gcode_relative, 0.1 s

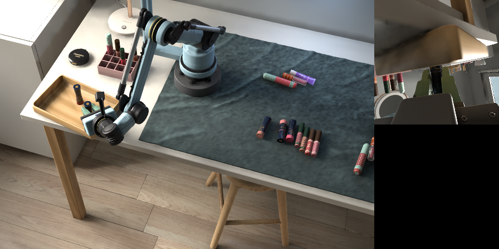R 276 -267 57, -60 -67 -45, 74 -67 0, 20. Camera 1187 326 1327, -59 -18 -79, -31 95 1

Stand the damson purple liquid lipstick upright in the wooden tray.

G91 G1 X0.0 Y0.0 Z0.0 A0.0 B0.0 C0.0 S39.9
